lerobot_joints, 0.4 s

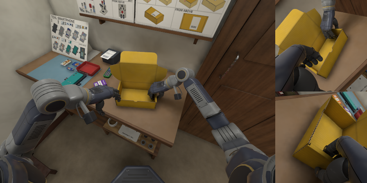R joints 35 49 -58 79 70 -80 -57, 527 -105 25, 8 -1 -100, 15 99 0, 5, tips 15 38 122, 21 57 125, 4 58 125, -13 60 122, -28 89 109. L joints 58 52 -65 133 59 -90 14, 381 121 168, 9 -7 -99, -76 64 -11, 72, tips 15 -3 124, 21 -91 125, 4 -91 125, -12 -91 121, -27 -90 109. Torso joints 549. Base. Head 0 50. Camera 115 5 586, 64 0 -77, 0 -100 0
{"right_j1.pos": 35.3, "right_j2.pos": 48.6, "right_j3.pos": -58.2, "right_j4.pos": 78.5, "right_j5.pos": 70.1, "right_j6.pos": -80.4, "right_j7.pos": -57.5, "right_grip.pos": 5, "right_thumb_x.pos": 14.7, "right_thumb_y.pos": 37.9, "right_thumb_z.pos": 122.4, "right_index_x.pos": 21.4, "right_index_y.pos": 56.7, "right_index_z.pos": 125.3, "right_middle_x.pos": 4.3, "right_middle_y.pos": 58.3, "right_middle_z.pos": 124.7, "right_ring_x.pos": -12.7, "right_ring_y.pos": 59.6, "right_ring_z.pos": 121.7, "right_little_x.pos": -28.1, "right_little_y.pos": 88.9, "right_little_z.pos": 109.3, "left_j1.pos": 58.1, "left_j2.pos": 52.1, "left_j3.pos": -64.7, "left_j4.pos": 133.4, "left_j5.pos": 59.5, "left_j6.pos": -90.1, "left_j7.pos": 14.3, "left_grip.pos": 75, "left_thumb_x.pos": 15.0, "left_thumb_y.pos": -3.3, "left_thumb_z.pos": 124.2, "left_index_x.pos": 21.1, "left_index_y.pos": -90.6, "left_index_z.pos": 125.3, "left_middle_x.pos": 3.9, "left_middle_y.pos": -90.7, "left_middle_z.pos": 125.4, "left_ring_x.pos": -12.3, "left_ring_y.pos": -91.0, "left_ring_z.pos": 121.3, "left_little_x.pos": -26.8, "left_little_y.pos": -90.1, "left_little_z.pos": 108.9, "t1.pos": 548.9, "forward.pos": 0.0, "left.pos": 0.0, "turn_left.pos": 0.0, "pan.pos": -0.1, "tilt.pos": 49.9}

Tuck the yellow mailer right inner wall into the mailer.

{"right_j1.pos": 39.0, "right_j2.pos": 43.9, "right_j3.pos": -59.6, "right_j4.pos": 86.5, "right_j5.pos": 63.3, "right_j6.pos": -78.6, "right_j7.pos": -47.2, "right_grip.pos": 0, "right_thumb_x.pos": 17.6, "right_thumb_y.pos": 53.0, "right_thumb_z.pos": 116.3, "right_index_x.pos": 20.5, "right_index_y.pos": 46.2, "right_index_z.pos": 121.3, "right_middle_x.pos": 4.5, "right_middle_y.pos": 53.5, "right_middle_z.pos": 122.7, "right_ring_x.pos": -12.7, "right_ring_y.pos": 58.1, "right_ring_z.pos": 121.3, "right_little_x.pos": -27.3, "right_little_y.pos": 89.5, "right_little_z.pos": 109.0, "left_j1.pos": 61.1, "left_j2.pos": 51.9, "left_j3.pos": -63.3, "left_j4.pos": 133.0, "left_j5.pos": 63.7, "left_j6.pos": -90.6, "left_j7.pos": 10.4, "left_grip.pos": 76, "left_thumb_x.pos": 14.8, "left_thumb_y.pos": -2.9, "left_thumb_z.pos": 124.2, "left_index_x.pos": 21.1, "left_index_y.pos": -90.5, "left_index_z.pos": 125.3, "left_middle_x.pos": 3.9, "left_middle_y.pos": -90.2, "left_middle_z.pos": 125.2, "left_ring_x.pos": -12.3, "left_ring_y.pos": -90.9, "left_ring_z.pos": 121.3, "left_little_x.pos": -27.4, "left_little_y.pos": -92.0, "left_little_z.pos": 107.7, "t1.pos": 548.9, "forward.pos": 0.2, "left.pos": 0.0, "turn_left.pos": 0.0, "pan.pos": -0.1, "tilt.pos": 49.9}
